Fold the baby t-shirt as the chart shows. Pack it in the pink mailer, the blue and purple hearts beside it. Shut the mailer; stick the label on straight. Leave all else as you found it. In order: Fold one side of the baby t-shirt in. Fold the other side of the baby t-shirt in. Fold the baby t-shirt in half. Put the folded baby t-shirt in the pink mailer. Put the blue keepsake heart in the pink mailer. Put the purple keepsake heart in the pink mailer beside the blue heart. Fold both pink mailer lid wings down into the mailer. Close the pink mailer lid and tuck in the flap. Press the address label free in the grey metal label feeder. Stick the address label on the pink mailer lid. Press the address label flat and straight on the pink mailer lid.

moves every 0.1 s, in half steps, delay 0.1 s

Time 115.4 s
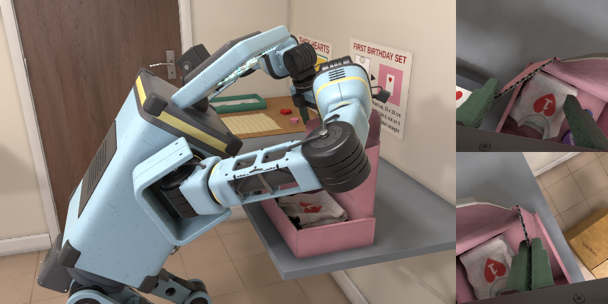C522 R572610501529596500499500400002e539576428 L556608562526596513546500411079e506567621

L500500500500500500516
hold
hold
hold
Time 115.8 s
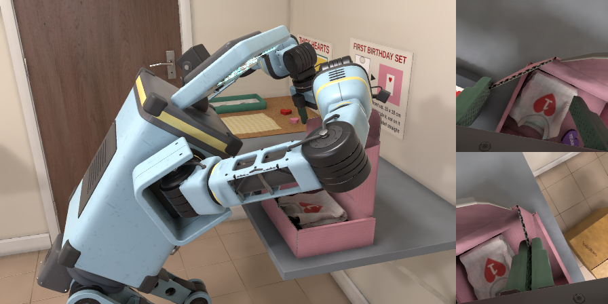C522 R572610501529596500499500400002e539576428 L556608562526596513546500411095e506567621

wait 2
L492500501500512500497
L486500502500524500500
L487500504500530500500
L488500502500530500497
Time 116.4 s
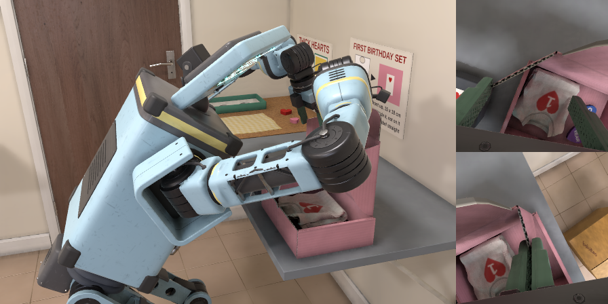C522 R572610501529596500499500400002e539576428 L555608562527596511538500407092e505568623

L490500502500530500500
L494500503500530500497
L497500505500528500500
L499500504500526500497
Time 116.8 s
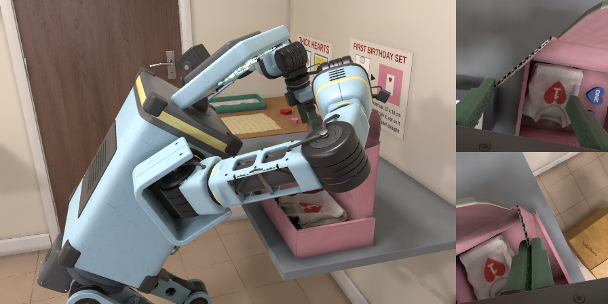C522 R572610501529596500499500400002e539576428 L553608563529596504515500401086e504570628

L501500504500524500500
L501500504500524502497
L500500502500522502500e495504509
Re496492501 L500500502500520500497
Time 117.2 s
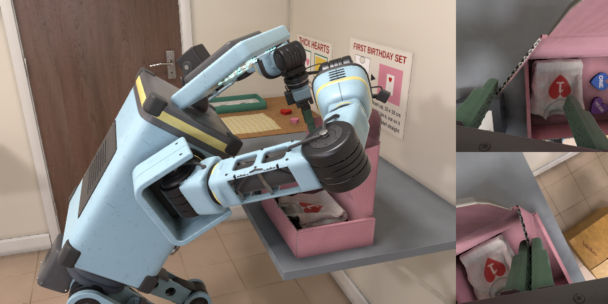C522 R572610501529596500499500400002e539576428 L552608564529596499495500400080e503573631

L502500502
L504500501500498500497
L506500501500492500500
L506500501500490500497
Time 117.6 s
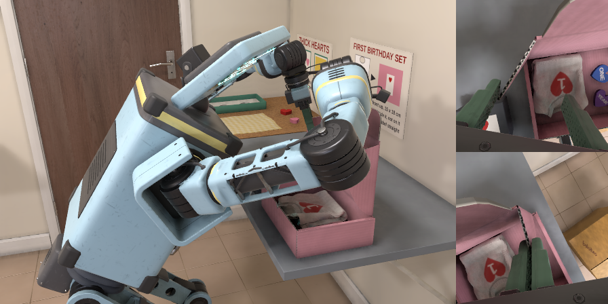C522 R572610501529596500499500400002e539575428 L553608564529596496488500401074e502573632

L506500501500490500500
L506500501500488500497
L504500499500482500500
L504500497500476500497
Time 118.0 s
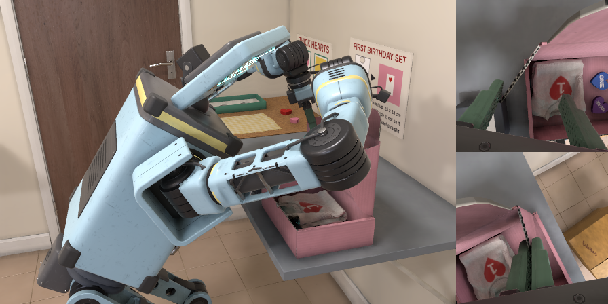C522 R572610501529596500499500400002e539575428 L554608564529596499496500400068e503573630

L503500493500472500500
L503500491500470500497
L504500489500470498500
L504500487500468498497e505480473
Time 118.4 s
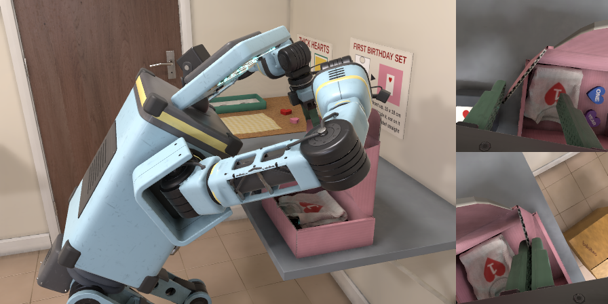C522 R572610501529596500499500400002e539575428 L555608563528596505516500401062e504571627

L504500489500468500500
L503500491500472500497
L500500498500482500500
L499500504500494500497
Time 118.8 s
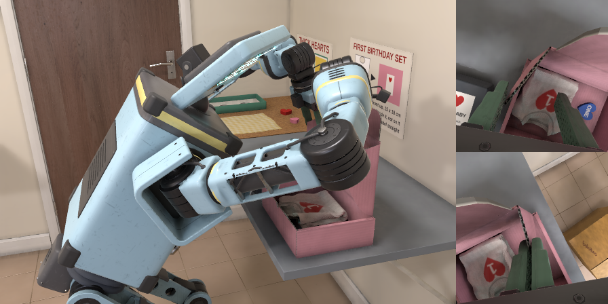C522 R572610501529596500499500400002e539575428 L556608561527596512539500408056e506567621

L497500507
L498500502500500500497
L500500500
L500500500500500500497
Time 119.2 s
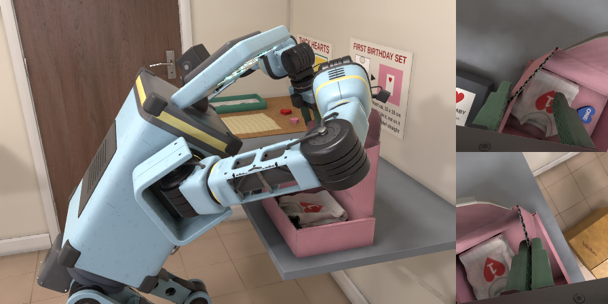C522 R572610501529596500499500400002e539575428 L555608562527596512542500409051e506567621

L500500500
L500500500500502500497
hold
L500500500500500500497
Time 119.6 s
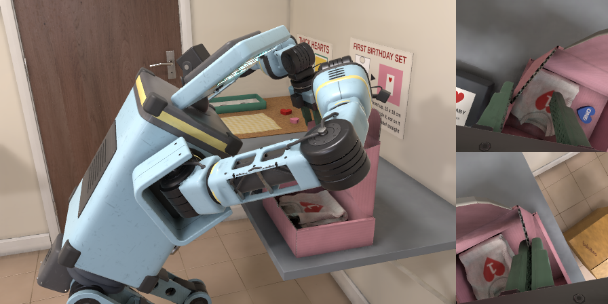C522 R572610501529596500499500400002e539575428 L555608562527596512541500409045e506567622

hold
L502500500500500500497
hold
L500500498498500500497
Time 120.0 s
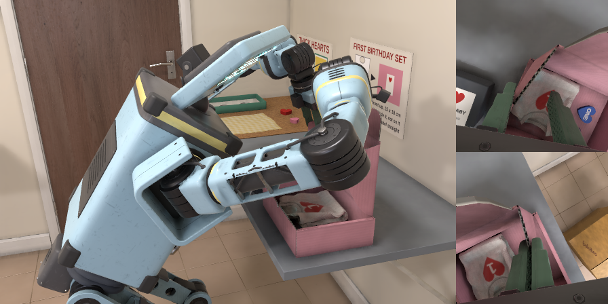C522 R572610501529596500499500400002e539575428 L555608562527596513541500409039e506567621

hold
L500500500500500500497
hold
L500500500500500500497
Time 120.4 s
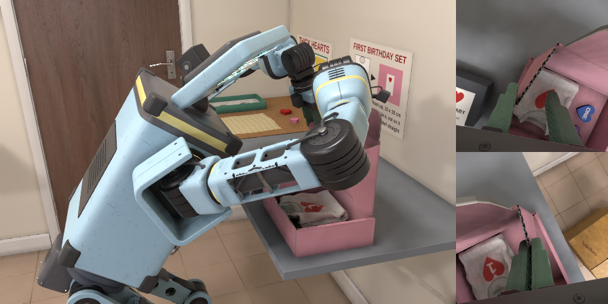C522 R572610501529596500499500400002e539575428 L555608562526596512541500409034e506568622

hold
L500500500500500500497
hold
L500500500500500500497
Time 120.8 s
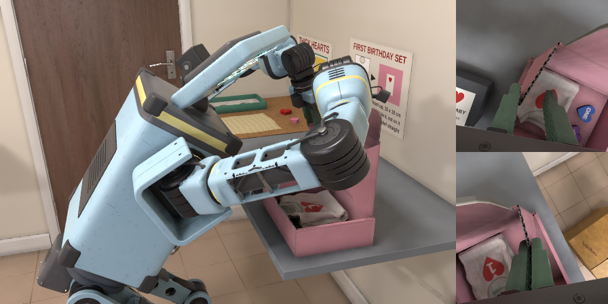C522 R572610501529596500499500400002e539575428 L555608562526596512541500409028e506568622

hold
L502500500500500500497
hold
L500500500500500500497
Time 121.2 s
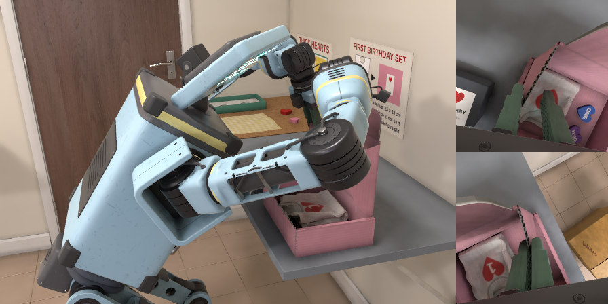C522 R572610501529596500499500400002e539575428 L555608562526596512541500409022e506567622

hold
L500500500500500500497
hold
L500500500500500500497
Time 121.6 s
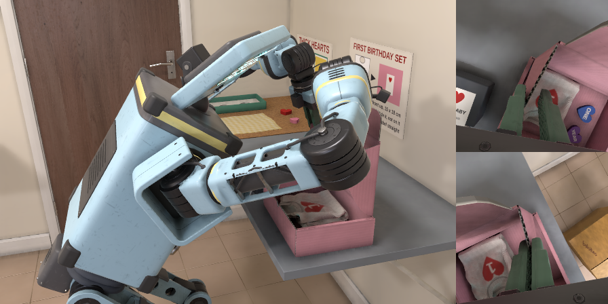C522 R572610501529596500499500400002e539575428 L555608562526596512541500409017e506568621

hold
L500500500500500500497
L500500500500500500516
hold
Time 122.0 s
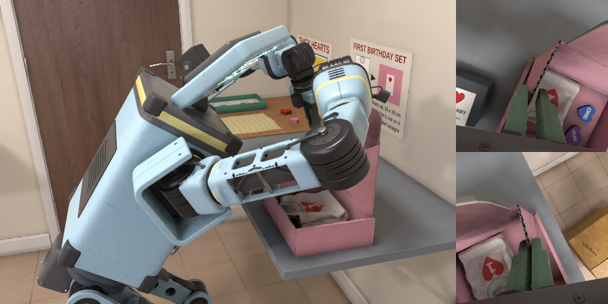C522 R572610501529596500499500400002e539575428 L555608562526596512541501409011e506567621

hold
hold
L500500498500500500493
hold
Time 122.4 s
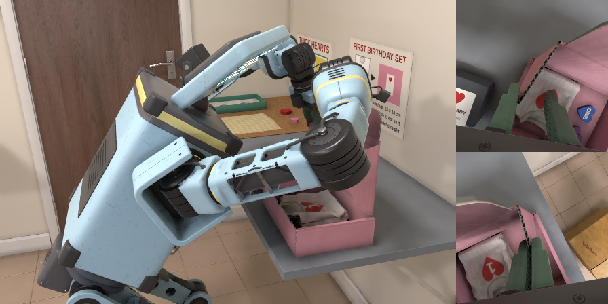C522 R572610501529596500499500400002e539575428 L555608562526596512541501409030e506567621

hold
L502500500498500498493
hold
L500500500500500500500
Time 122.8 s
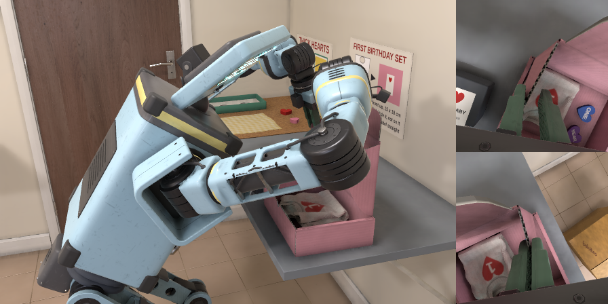C522 R572610501529596500499500400002e539575428 L555608561527596512541500409016e506568622

L500500500500500500494
hold
L500500500500500500497
hold
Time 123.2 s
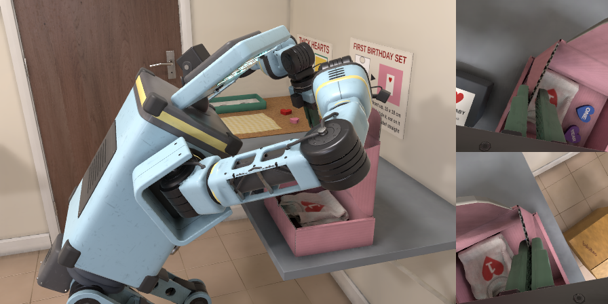C522 R572610501529596500499500400002e539575428 L555608562527596512541500409011e506568622

L500500500500500500497
hold
hold
hold
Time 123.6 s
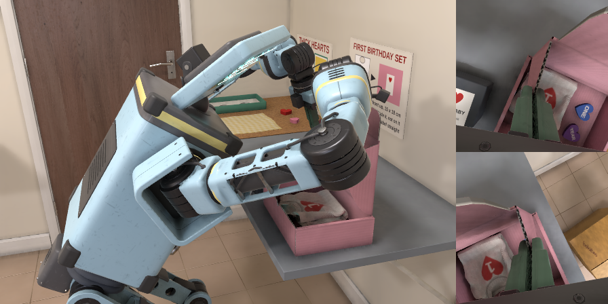C522 R572610502529596500500500400003e539575428 L555608561527596512540500408002e506568622

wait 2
R493502495501502494500 L492502501501496496500
R485506494502502487500 L484506499502496489500
R483506495502502486500 L481508497502496487500
R483508495502504487500 L481506497502498487500
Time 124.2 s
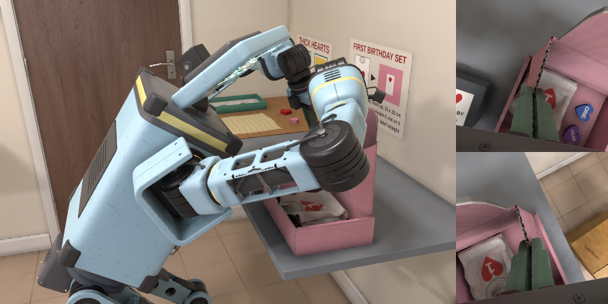C522 R570610501533594501500502400003e538575426 L554609561531594513540499408002e505567622

R483508495502504487500 L484508499502498487500
R483508493502502486500 L484508499502498487500
R485508492502502486500 L483508497502498487500
R487508494502502487500 L484508499502498487500e490488502
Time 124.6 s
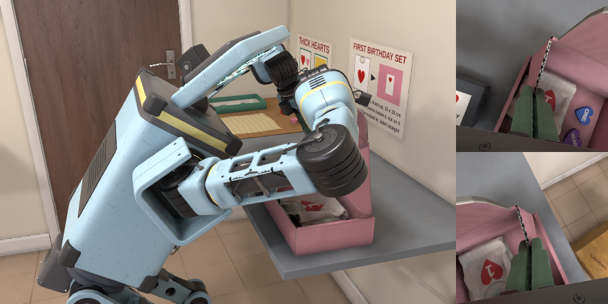C522 R566612501543590503500503400002e536576423 L550611560540590514540497409002e503566624

R491506495 L490504500
R497504496500502498500
R502502498
hold
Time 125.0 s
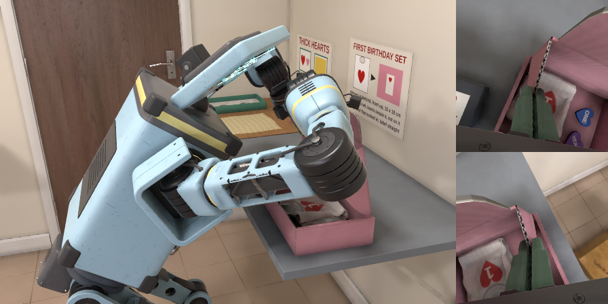C522 R564613500548588504501505400002e535576421 L548612559545588516540496408002e502565624

hold
R504502497 L502500502
R506502499 L504500501 B498500500
R508502499 L507500503 B497500500
R510502500 L509500503 B495500500
R514502500 L511500504 B494500500
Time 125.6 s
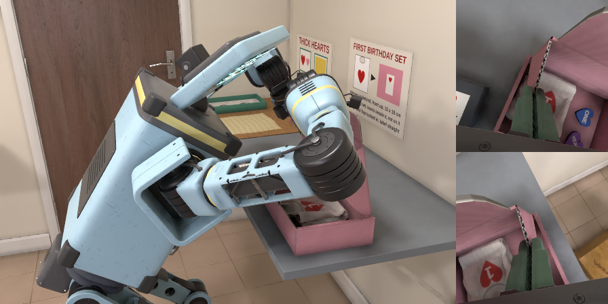C522 R564613500548588504501505400002e535576421 L548612559545588516540496409002e502565624

R514502502 L513500504500498498500 B493500500
R516502501 L515500506 B493500500
R519502503 L519498505 B491500500
R523502502 L521498506 B490500500
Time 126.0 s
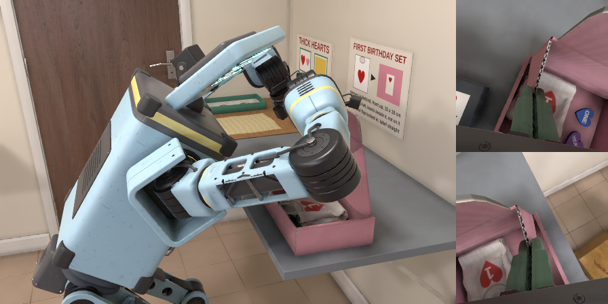C522 R564613500548588504501505400002e533577422 L548612559545588516540496409002e499566623

R523502502 L521500506 B489500500
R525502504 L524500508 B488500500
R527502504 L526498508 B487500500
R527502504 L528498507 B487500500
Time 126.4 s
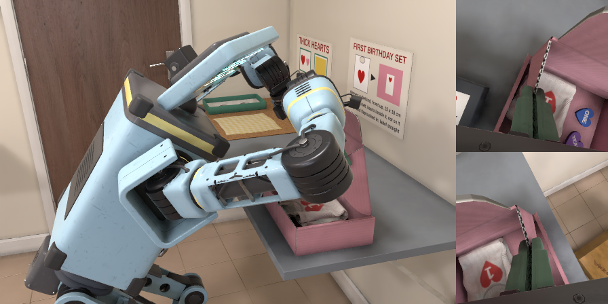C522 R564613500548588504501505400002e529577422 L548612559545588515540495408002e496567622

R529502503e504496511 L528500507 B486500500
R531502505 L530500509 B485500500
R531502505 L530498509 B485500500
R531502505 L532498509e505500493 B484500500
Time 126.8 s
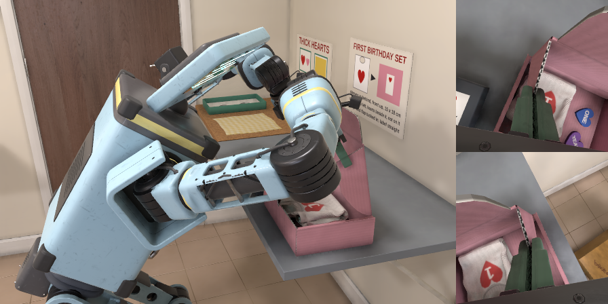C522 R564613500548588504500505400002e524577423 L548612559545588515540495409002e491569620

R534502506 L534500510e505498491 B484500500
R531502505 L532498509 B484500500
R534502506 L532500511 B483500499
R534502506 L534500510 B483500499
